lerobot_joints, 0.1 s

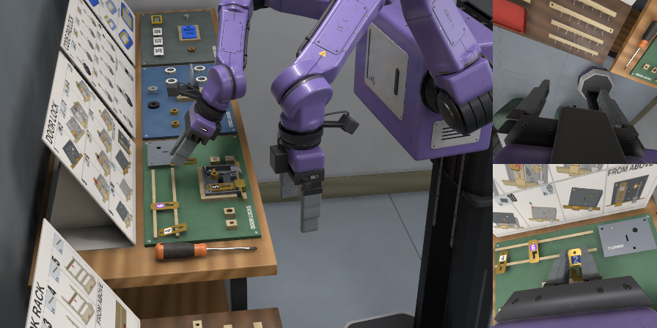R joints 99 40 68 112 -101 -83 -64, 553 -138 67, 54 -8 -84, -16 -99 0, 25. L joints 158 -15 -34 106 49 -77 -19, 446 380 244, 0 0 -100, 0 -100 0, 94. Torso joints 748. Base. Camera 818 1435 993, -22 -83 -51, -96 27 -1
{"right_j1.pos": 99.4, "right_j2.pos": 40.0, "right_j3.pos": 67.6, "right_j4.pos": 112.4, "right_j5.pos": -101.0, "right_j6.pos": -82.5, "right_j7.pos": -64.3, "right_grip.pos": 26, "left_j1.pos": 158.1, "left_j2.pos": -15.3, "left_j3.pos": -33.9, "left_j4.pos": 106.5, "left_j5.pos": 48.6, "left_j6.pos": -76.9, "left_j7.pos": -19.0, "left_grip.pos": 100, "t1.pos": 748.1, "forward.pos": 0.0, "left.pos": 0.0, "turn_left.pos": 0.0}

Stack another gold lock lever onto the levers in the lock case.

{"right_j1.pos": 100.2, "right_j2.pos": 34.7, "right_j3.pos": 67.3, "right_j4.pos": 118.3, "right_j5.pos": -98.7, "right_j6.pos": -89.5, "right_j7.pos": -52.0, "right_grip.pos": 0, "left_j1.pos": 158.0, "left_j2.pos": -15.3, "left_j3.pos": -33.9, "left_j4.pos": 106.5, "left_j5.pos": 48.6, "left_j6.pos": -76.8, "left_j7.pos": -19.0, "left_grip.pos": 100, "t1.pos": 748.4, "forward.pos": 0.0, "left.pos": 0.0, "turn_left.pos": 0.0}
